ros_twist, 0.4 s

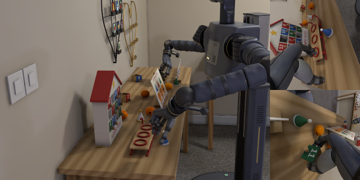R 205 -636 75, 60 -6 -80, -18 96 -21, 47, tips 15 14 124, 24 77 125, 6 75 125, -10 42 56, -21 41 51. L 516 395 106, 42 0 -91, 0 100 0, 72, tips 15 -3 124, 24 -90 126, 6 -90 126, -10 -40 66, -21 -39 59. Base. Camera 845 1582 667, -19 -94 -29, -98 21 -4

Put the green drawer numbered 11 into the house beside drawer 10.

right_twist: {linear: {x: 0.150, y: 0.106, z: 0.140}, angular: {x: 0.01, y: 0.00, z: 0.00}}
right_gripper: {position: 0.032}
right_thumb: {thumb_x: 0.000, thumb_y: 0.000, thumb_z: 0.000}
right_index: {index_x: 0.000, index_y: 0.000, index_z: 0.000}
right_middle: {middle_x: 0.000, middle_y: 0.000, middle_z: 0.000}
right_ring: {ring_x: 0.000, ring_y: 0.000, ring_z: 0.000}
right_little: {little_x: 0.000, little_y: 0.000, little_z: 0.000}
left_twist: {linear: {x: 0.000, y: 0.000, z: 0.000}, angular: {x: 0.00, y: 0.00, z: 0.00}}
left_gripper: {position: 0.072}
left_thumb: {thumb_x: 0.000, thumb_y: 0.000, thumb_z: 0.000}
left_index: {index_x: 0.000, index_y: 0.000, index_z: 0.000}
left_middle: {middle_x: 0.000, middle_y: 0.000, middle_z: 0.000}
left_ring: {ring_x: 0.000, ring_y: 0.000, ring_z: 0.000}
left_little: {little_x: 0.000, little_y: 0.000, little_z: 0.000}
cmd_vel: {linear: {x: 0.000, y: 0.000}, angular: {z: 0.000}}
